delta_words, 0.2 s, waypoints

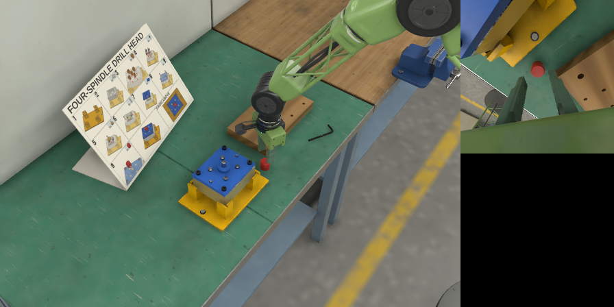R 107 1147 993, 0 100 0, -44 0 90, 41. Base. Camera 1202, 0 75 66, 100 0 0

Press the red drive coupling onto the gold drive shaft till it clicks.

R right 0 tipaway 0 B500500500
